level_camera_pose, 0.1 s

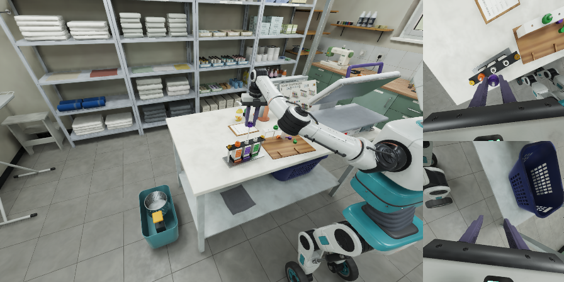R 1112 882 801, -16 93 33, 18 -30 94, 60. L 225 506 819, 0 100 0, 100 0 6, 30. Base. Camera 1610, 2 61 79, 100 -3 0
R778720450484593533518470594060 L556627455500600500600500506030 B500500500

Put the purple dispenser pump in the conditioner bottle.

L556627455499600500600501506000
